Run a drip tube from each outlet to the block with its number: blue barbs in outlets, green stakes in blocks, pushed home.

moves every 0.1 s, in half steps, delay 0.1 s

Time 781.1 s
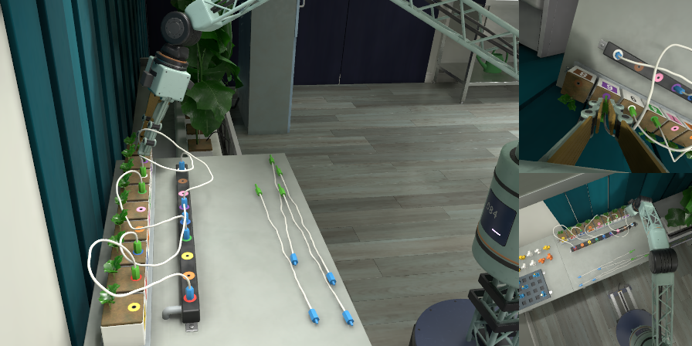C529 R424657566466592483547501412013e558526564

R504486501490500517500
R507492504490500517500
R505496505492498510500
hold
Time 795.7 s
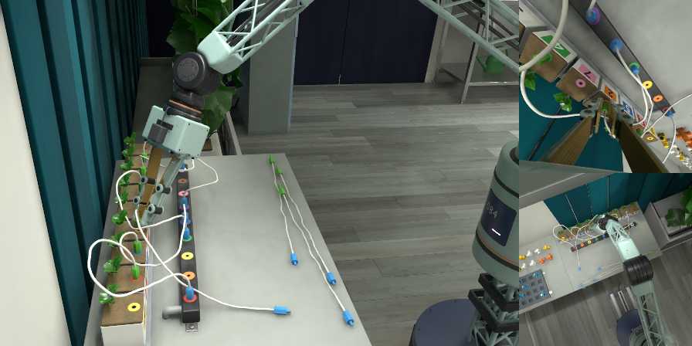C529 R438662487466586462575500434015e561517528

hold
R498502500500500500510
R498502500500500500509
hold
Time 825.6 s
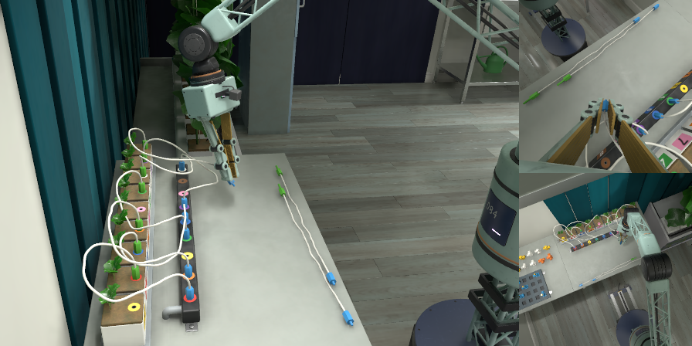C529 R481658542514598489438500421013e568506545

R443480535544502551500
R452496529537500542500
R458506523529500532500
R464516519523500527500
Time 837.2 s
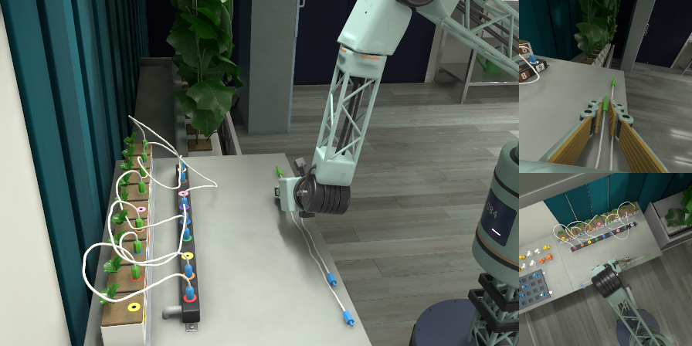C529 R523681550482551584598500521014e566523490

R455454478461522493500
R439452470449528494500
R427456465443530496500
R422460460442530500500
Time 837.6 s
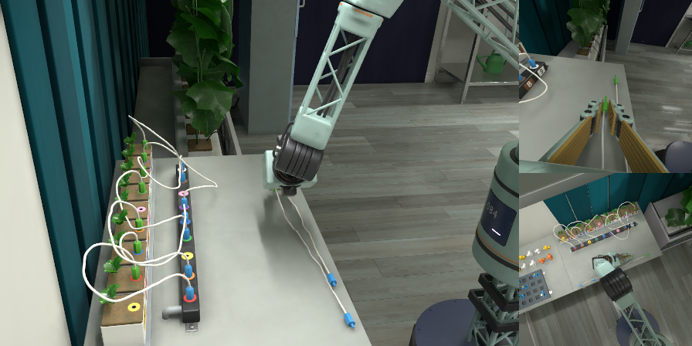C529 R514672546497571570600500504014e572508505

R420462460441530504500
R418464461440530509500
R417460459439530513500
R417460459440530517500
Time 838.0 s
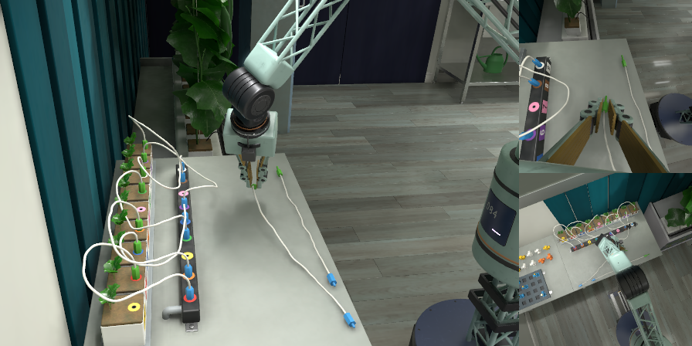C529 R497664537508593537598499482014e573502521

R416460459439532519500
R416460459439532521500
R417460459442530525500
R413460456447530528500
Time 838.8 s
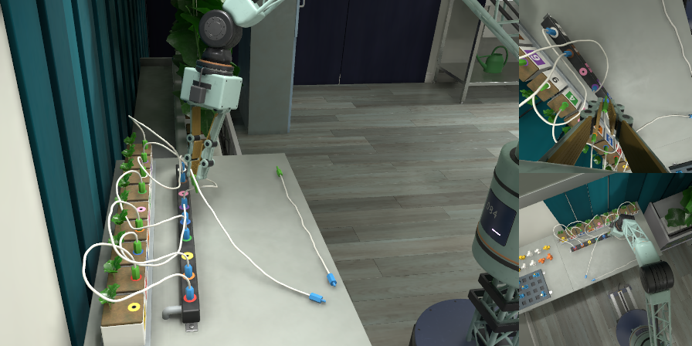C529 R460648519480593471582500443014e572501542

R383502445473518523500
R405518458478514520500
R437524472485508516500
R470520487492504510500
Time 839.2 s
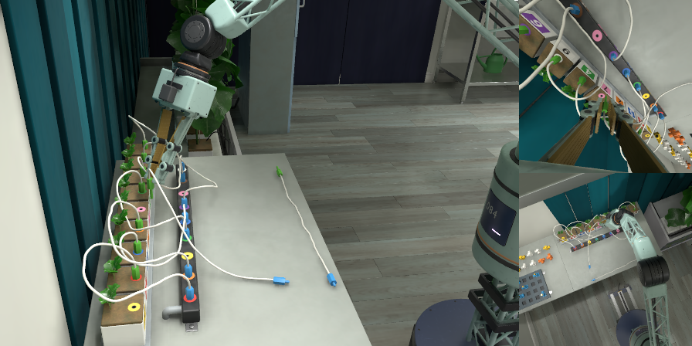C529 R440648510467586461576499435014e566509542

R486512495
hold
R500502500
hold
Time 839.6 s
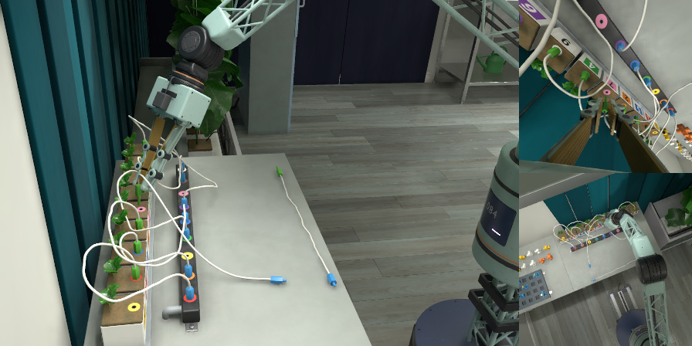C529 R436651508463583458575500434014e564512542

hold
hold
hold
R500508500
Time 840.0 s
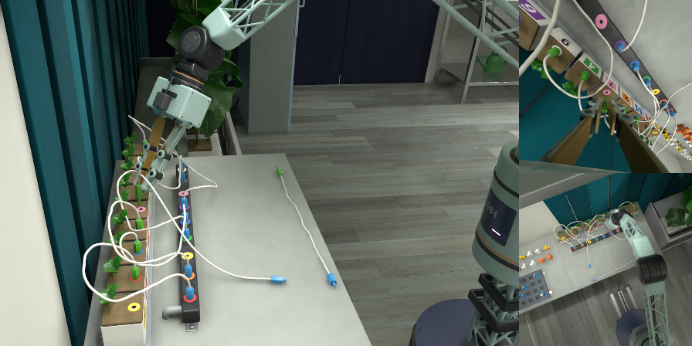C529 R436651508463583459575500434014e564512542

R500518500
R500522498
R500520498
R500524500
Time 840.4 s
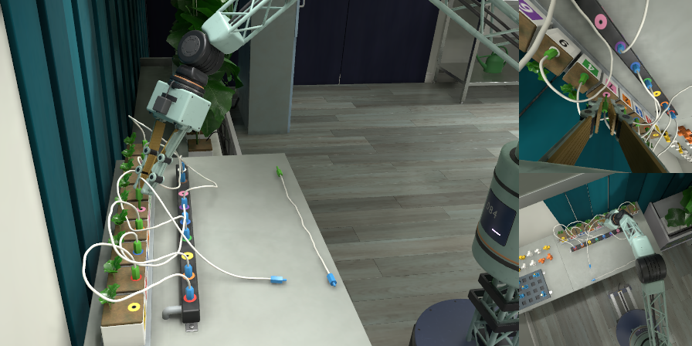C529 R436654508463583458575500434014e562514542

R500538500
R500554500
R502566500506500492500
R501574498
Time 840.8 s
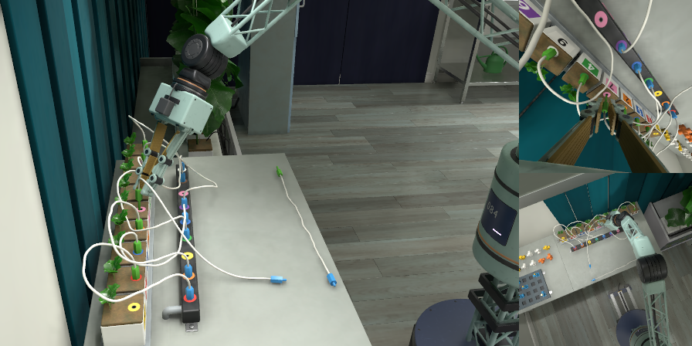C529 R436655509460580456575501434015e562515544

R501572496510500489500
hold
R501544496508502492500
R501536496507502494500
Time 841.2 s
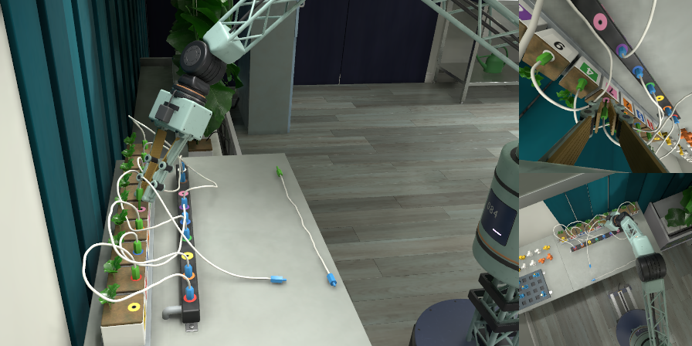C529 R436659509462582457575500434015e560517543

R501528496503502497500
R499526496
hold
R499524496
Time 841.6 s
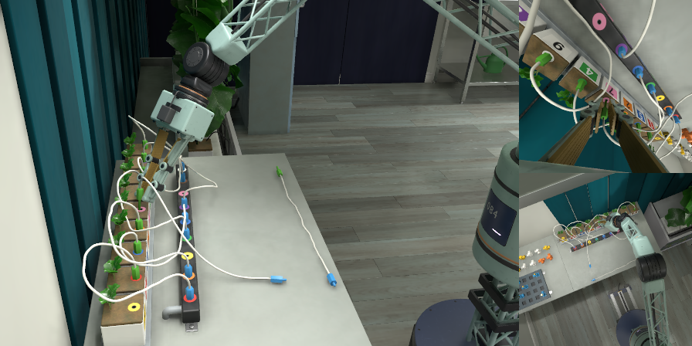C529 R436659509461581457574500433015e561517543

hold
R499526496501500498500
hold
R499522496
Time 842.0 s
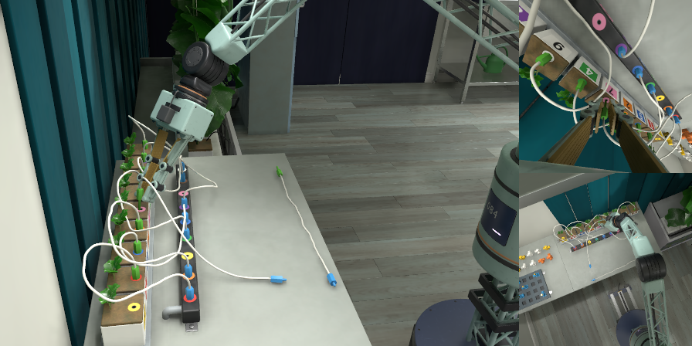C529 R436659509461581457574501433015e561517543

R500512498502500500500
R500498498
R500488498510500491500
R499480494517500487500
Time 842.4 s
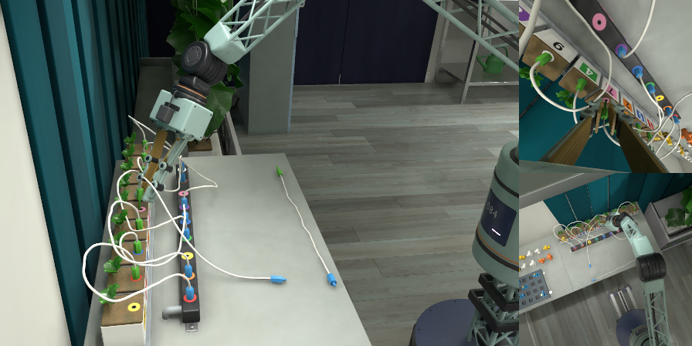C529 R436659509462582457575500433015e561517543

R499484496516500490500
hold
hold
R502500500
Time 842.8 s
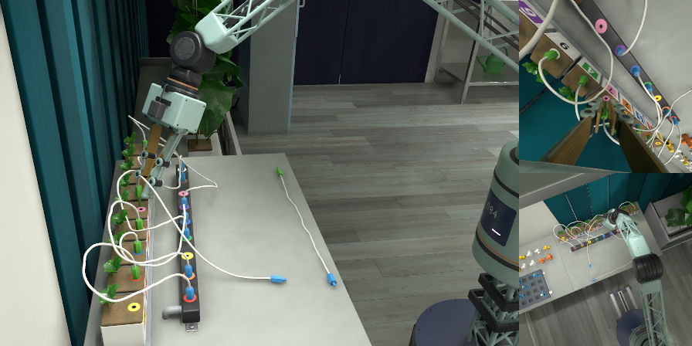C529 R435656508467588465575501434015e561516539

hold
hold
hold
hold
hold
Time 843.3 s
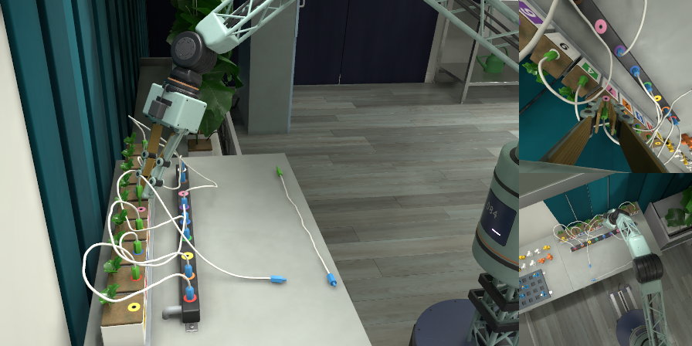C529 R436656508467587464575501434015e561516539

R502504500501500498500
R502510500501500496500
R500516500
R498518500
R498524500
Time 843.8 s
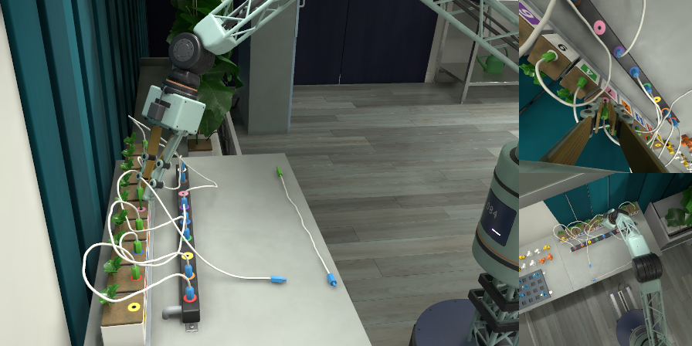C529 R436658508469588465575500434015e560517539

R500532500
R500526500502500500500
R500512500
R500512498503500497500
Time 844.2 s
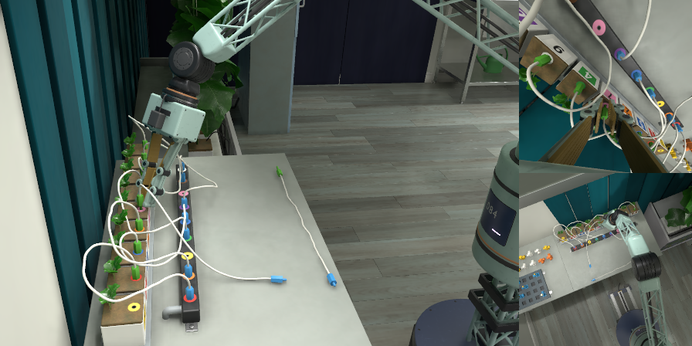C529 R436663508469588465575501434015e559520539

R500514500
R502512500500500498500
R502510500
R500504500498500499500
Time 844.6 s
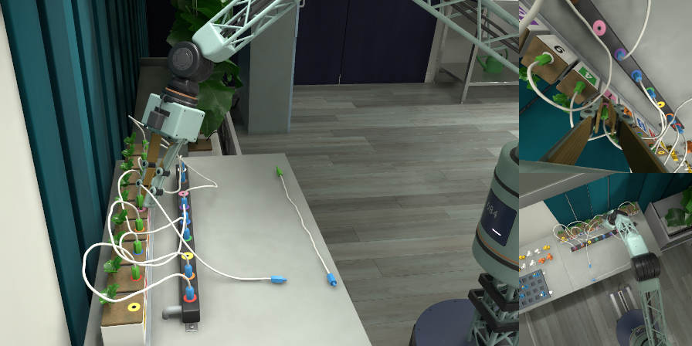C529 R436663508469589466575501434015e559520538

R500500500498500500500
R500498500
hold
hold
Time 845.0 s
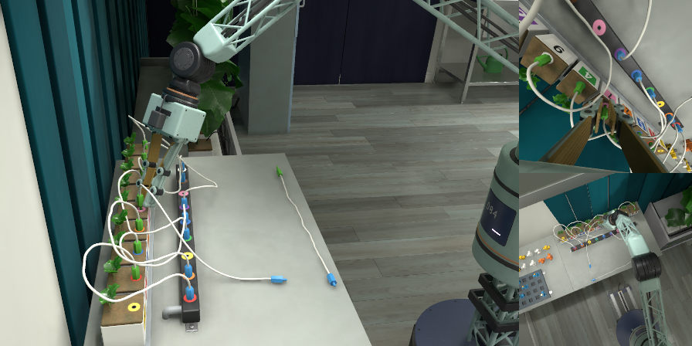C529 R436663508468588465575501434015e559520539

R500500500498500500510
R500500500498500500507
hold
hold
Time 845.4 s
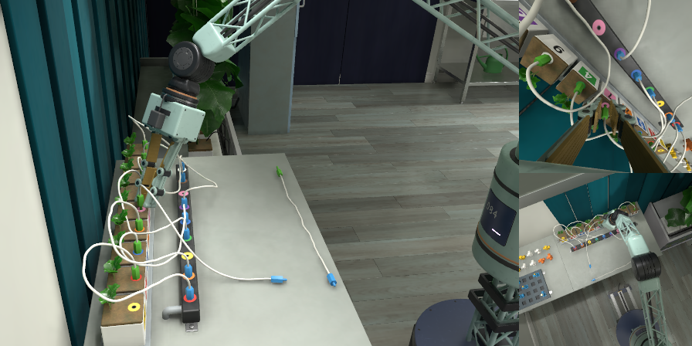C529 R436662508469588465575500434025e559520539

R500490498499500502500
R497474497495500505500
R497468497
hold
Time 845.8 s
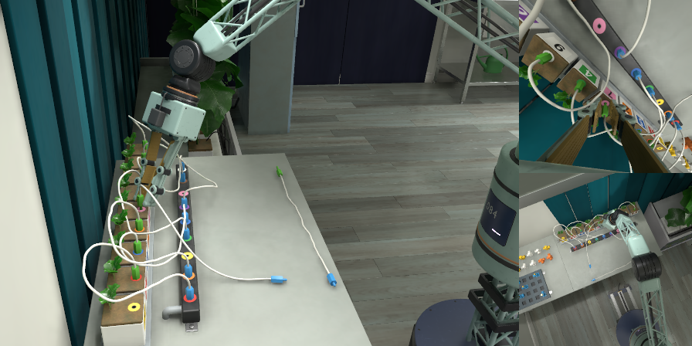C529 R435659508467587463575500434022e560517539

R500496498498500500500
hold
hold
hold
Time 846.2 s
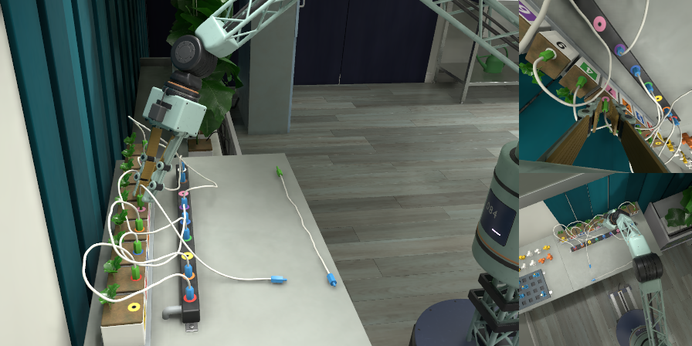C529 R435658508467587463575500434022e561517540

R500500500500500500478
hold
hold
hold
hold
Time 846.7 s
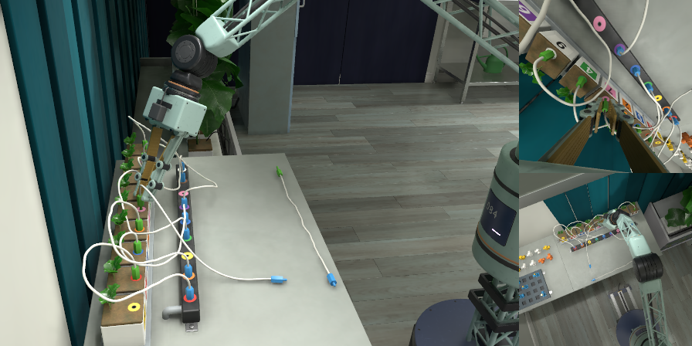C529 R435658508467587463575500434015e561517540

hold
hold
hold
R500518500
R500534500501500498500
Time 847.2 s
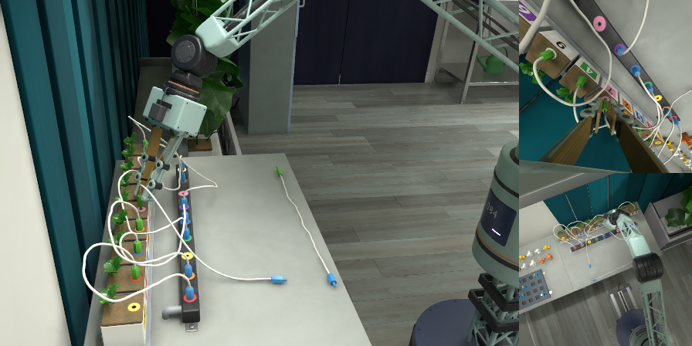C529 R435658508466586462575500434015e560517540

R500538500503500497500
R500534500
R502522501504502499500
hold
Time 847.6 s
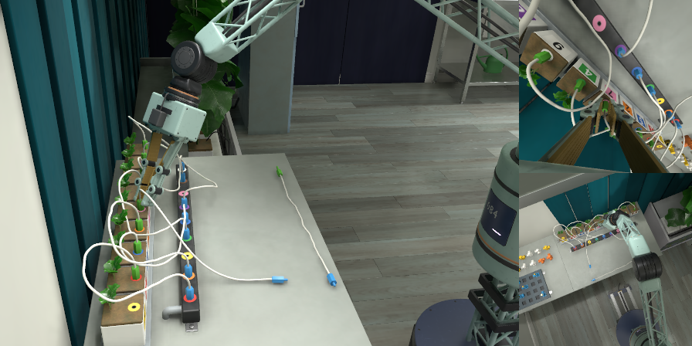C529 R435661508466586462575500433015e559519540

R502512500503500497500
R502504500500500500500
hold
R500502502
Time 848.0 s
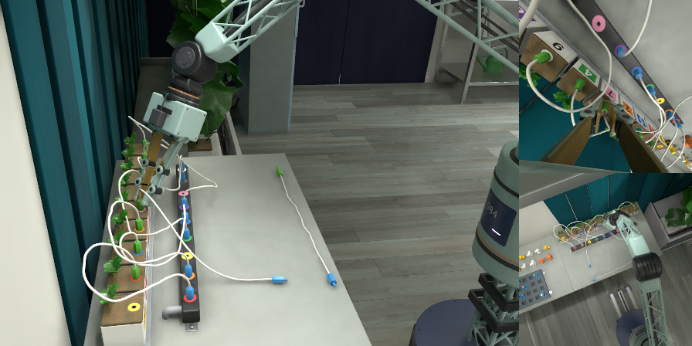C529 R435661508466586463575500433015e559519540

hold
R500502500500500500500
hold
hold
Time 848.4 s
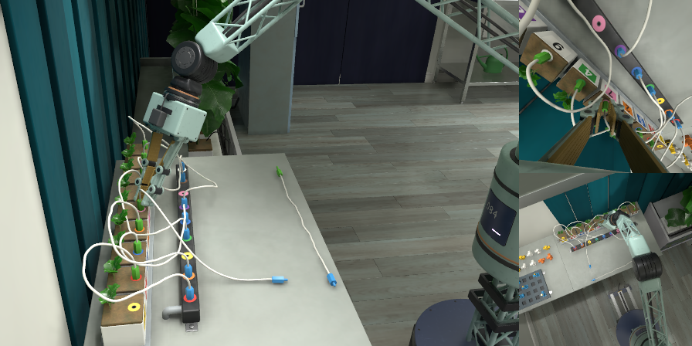C529 R435661508466586462575500433015e559519540

R500502500500500500510
R500502500500500500509
hold
hold
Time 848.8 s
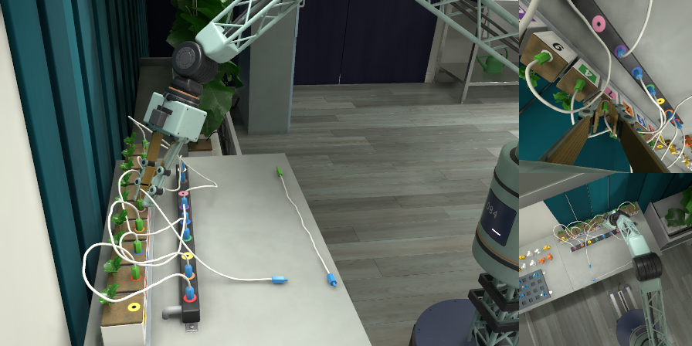C529 R435662508467586463575500433024e559519540

R502498501
R508484506
R516466515502500500500
R532434527507504494500
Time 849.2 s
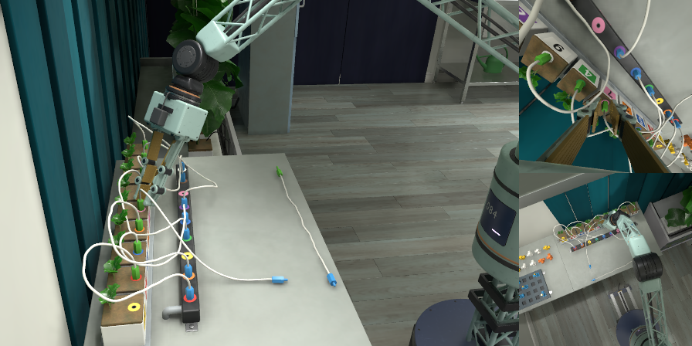C529 R436660508466586463575500433024e560518540

R552412534512510489500
R576404532516514483500
R596414521519516479500
R610448493521516476500
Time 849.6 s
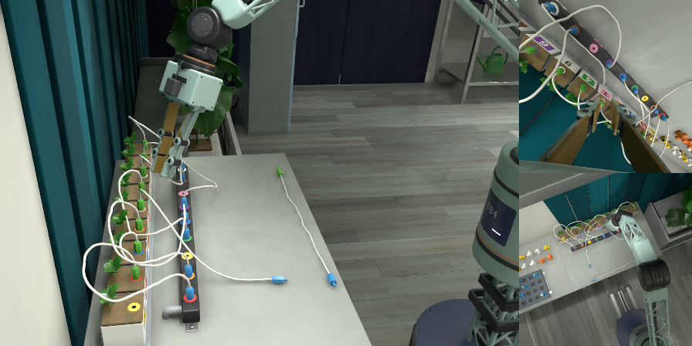C529 R451640515471592474568501427024e575498539

R617482466522518472500
R605516443525520467500
R586536433528524462500
R567552423529526458500
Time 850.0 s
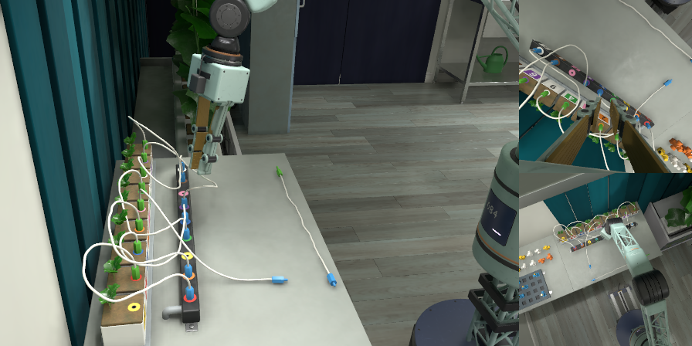C529 R473641505487599491556500417024e581491525

R558558417529530451500
R546560420527530450500
R537556427521528453500
R533552434516526457500
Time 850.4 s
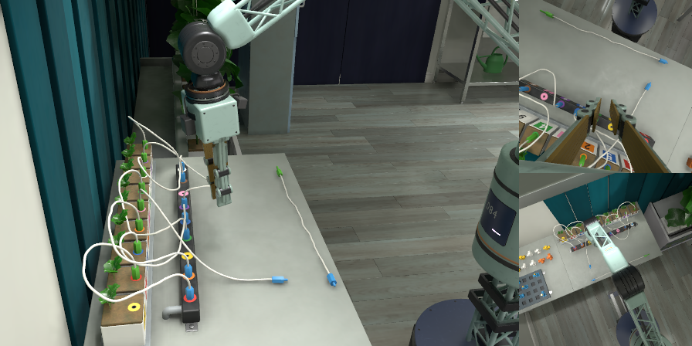C529 R483652489518598508538501407024e568512508

R530548437513524460500
R530548439511522460500
R530546441509522461500
R531544445507522461500
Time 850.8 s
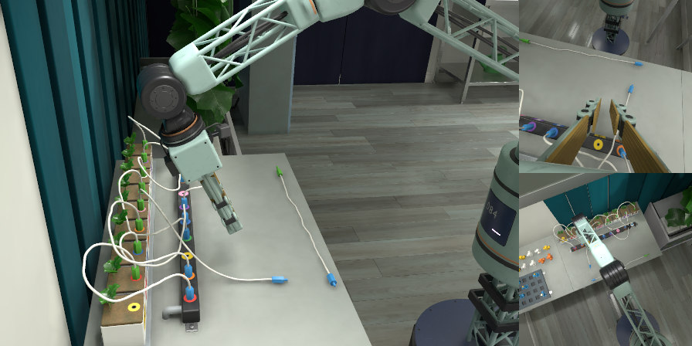C529 R489660476545589511522501402024e555539498

R534544448505524462500
R539544449503524462500
R542548452501522463500
R544554460499520465500
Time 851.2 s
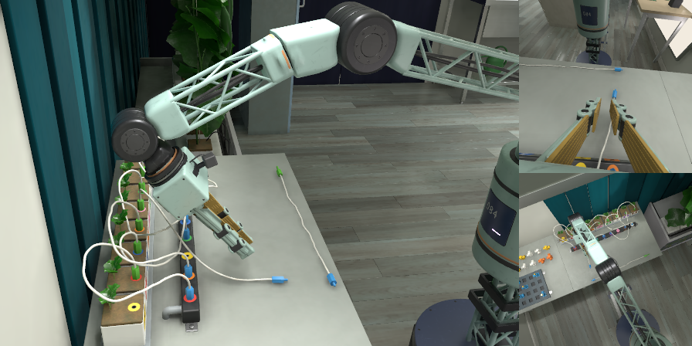C529 R496669466566575505506501400024e547566494

R537546474500514475500
R522530488499508486500
R510512498
hold
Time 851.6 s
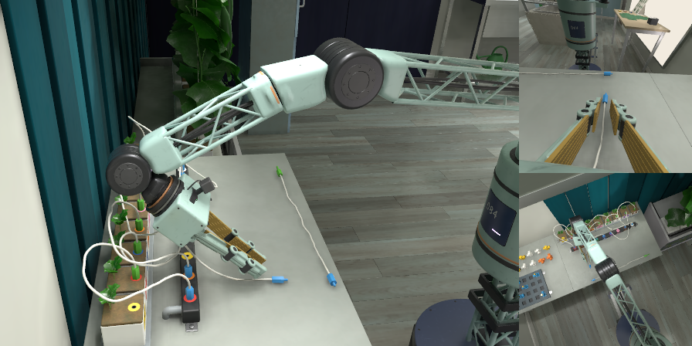C529 R501676463574567501500500400024e544577494

R502502500
hold
hold
R510502500
R529502501
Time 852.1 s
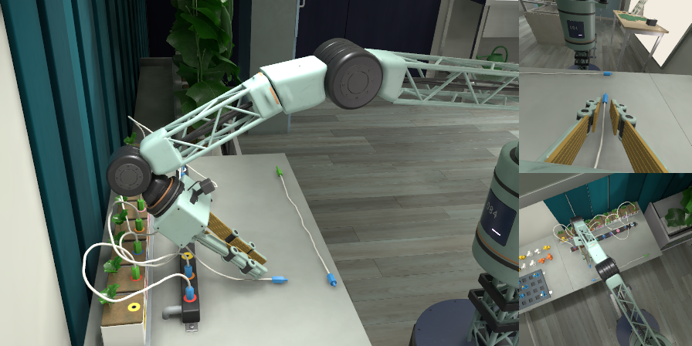C529 R501676463574567500500500400024e544576494

R541508500500502500500
R539516500
R529526501
R516528500
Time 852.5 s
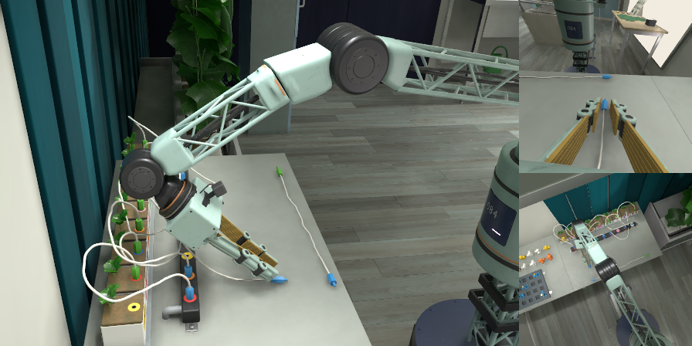C529 R508678463575567499499500400024e546568494

R508522500
R504512499
hold
R500500500500500502476
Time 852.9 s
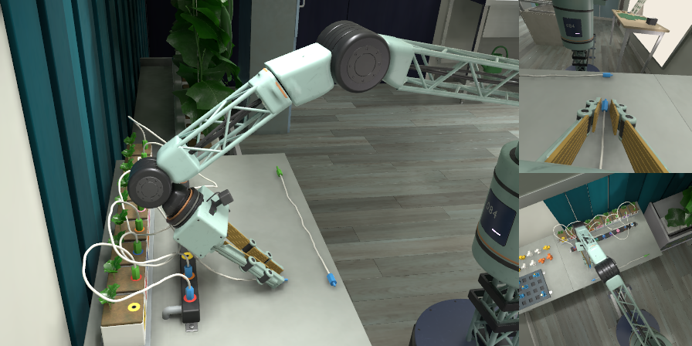C529 R511682463575567499499500400024e546568494

hold
hold
hold
hold
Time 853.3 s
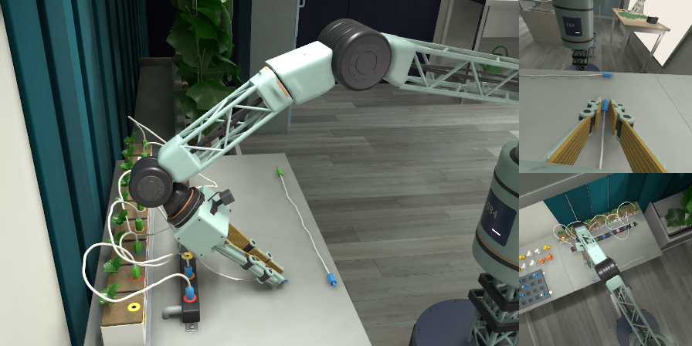C529 R511682463574567499499500400014e547567494

hold
hold
hold
R497456503500498502500
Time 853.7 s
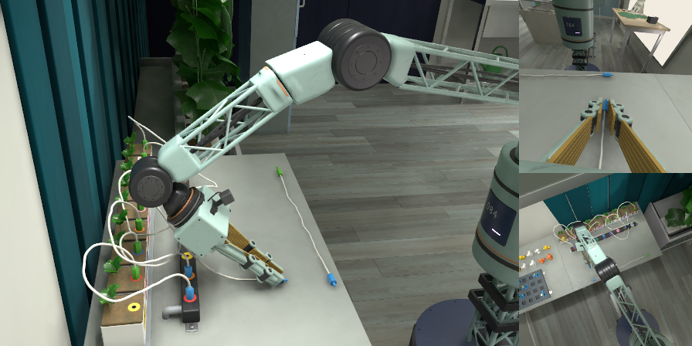C529 R511682463574567499499500400013e547567494

R494416510500496506500
R482422533498488523500
R468462560497480538500
R458486579497474544500
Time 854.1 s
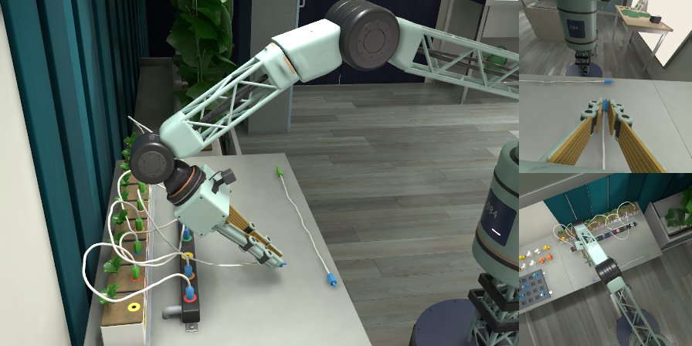C529 R509671466569572501503499400013e550553495

R456486587496474549500
R455482592495474553500
R456476596493472553500
R454472596491472554500
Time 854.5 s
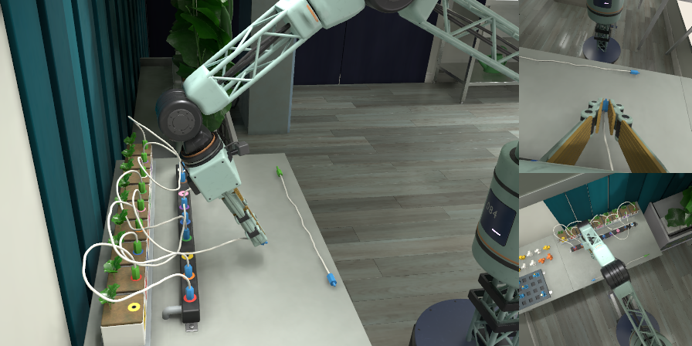C529 R499668486539592507523498403013e563520506

R454470602486472553500
R454470604485472553500
R456470598483474548500
R460468586482476542500
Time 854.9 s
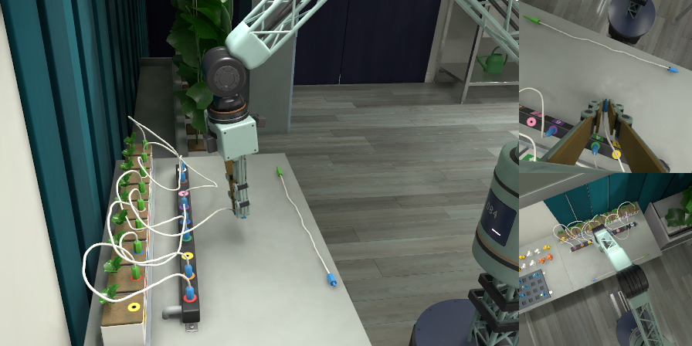C529 R490662507503600501542500409013e577497522

R462472578482478535500
R467476566485484531500
R472482552487488524500
R474486546489488521500
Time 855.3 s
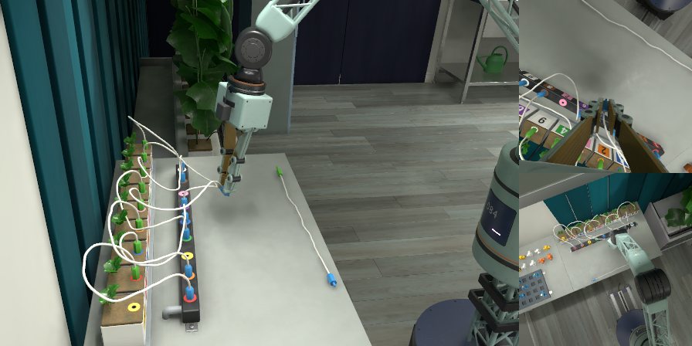C529 R483656522480597488555501416013e583489537

R474490544486488520500
R475496541486488518500
R475500539486488518500
R472506538486488518500
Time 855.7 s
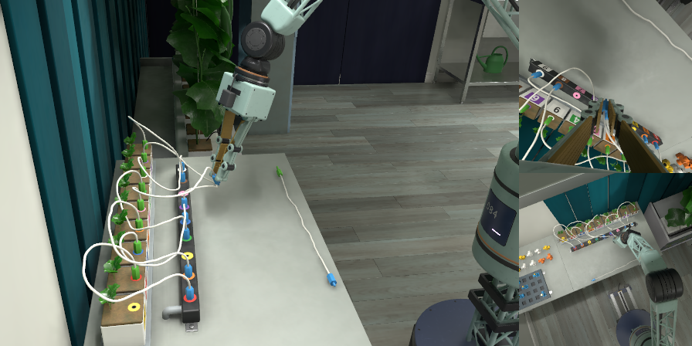C529 R478655530469592477562502421013e583489547

R470510536486488518500
R468512535485488516500
R460518537484488518500
R440534540479486522500
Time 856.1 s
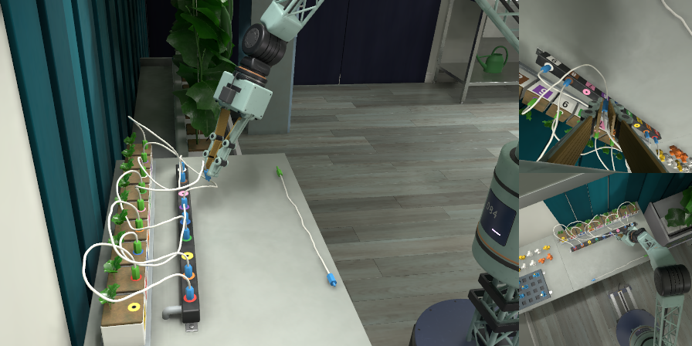C529 R472657538461586466568502427013e579495558

R424550542475484525500
R433550529480488519500
R455536511489494513500
R479520499496500509500
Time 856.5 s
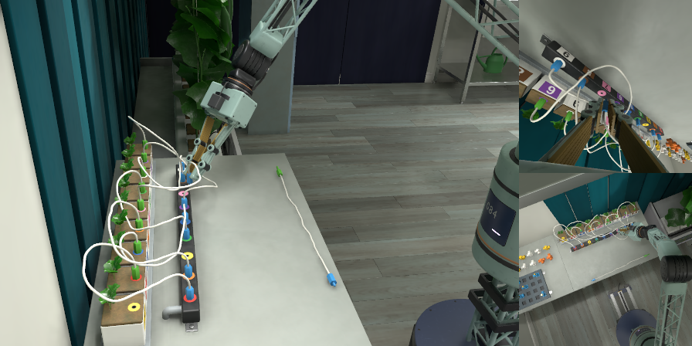C529 R459666545456575451575501434013e568512571

R491512498
hold
R500502498
hold
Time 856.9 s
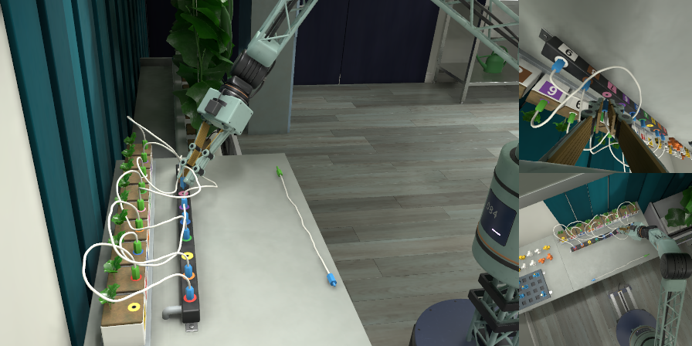C529 R457668545453573450575503433013e567513571

hold
hold
R500508500
R500516500
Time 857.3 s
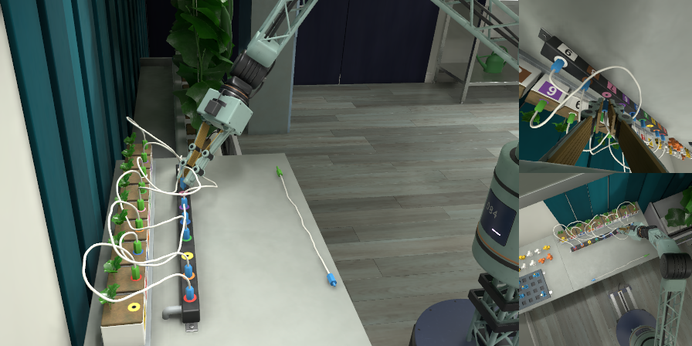C529 R457668545453573450575503433013e566513571

R500520500
R500518500
R500522500501500496500
R500526500500500494500
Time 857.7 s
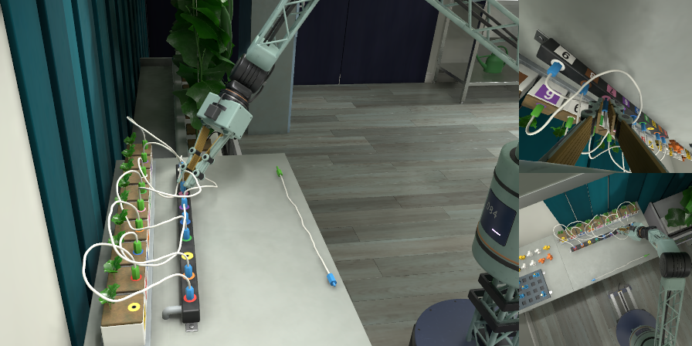C529 R457672545453573450575502434013e565516571

R500528500500500494500
R500530500503500495500
R500524500
R502514500503502497500
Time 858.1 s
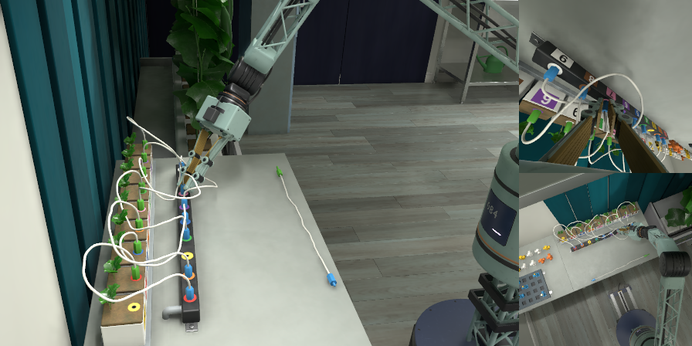C529 R456674545455574449575500434013e564518572

R502506500500502500500
R502500500498500500500
R500498500
hold
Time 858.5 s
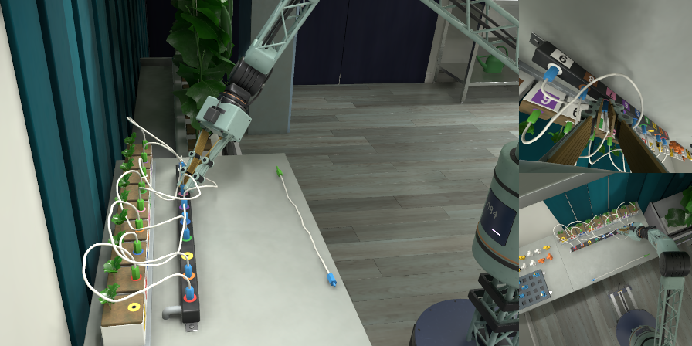C529 R456674545455574450575500433013e564517572

hold
R500498500500500500510
R500498500500500500509
hold
